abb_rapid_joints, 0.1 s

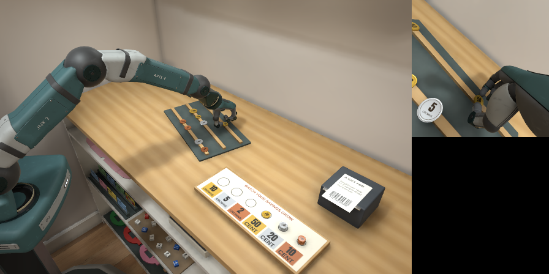R joints -34 50 73 20 0, 640 417 13, 0 0 -100, 82 57 0, 9, tips 18 30 107, 18 63 109, 6 44 74. Torso joints 553. Camera 605 -563 694, -3 80 -60, 100 0 -6
MoveAbsJ [-34.5,50.1,73.3,19.7,0.0], vmax, fine, tool0;
g_MoveTo 8.5;
Set_thumb [17.7,29.6,106.9];
Set_index [17.8,62.8,108.8];
Set_middle [6.3,43.5,74.0];
Set_torso [553.0];

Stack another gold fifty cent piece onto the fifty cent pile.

MoveAbsJ [-34.5,50.1,73.4,19.6,0.0], vmax, fine, tool0;
g_MoveTo 0.0;
Set_thumb [17.7,32.6,104.3];
Set_index [18.8,58.3,105.6];
Set_middle [6.3,43.5,71.5];
